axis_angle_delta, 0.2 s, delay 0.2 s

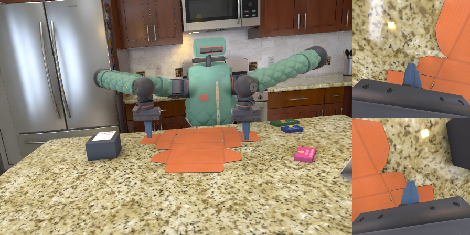R 841 -270 971, 0 0 -100, -1 -100 0, 0. L 846 140 953, 0 0 -100, 0 -100 0, 0. Base. Camera 1871 1 1307, -96 -14 -24, -12 99 -8

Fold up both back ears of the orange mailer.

right position: -0.1 0.0 -4.4; rotation: -0.18 -0.84 0.51 0.3
left position: -0.1 -0.1 -2.4; rotation: -0.54 -0.69 -0.47 0.1
base: 0.0 0.0 0.0
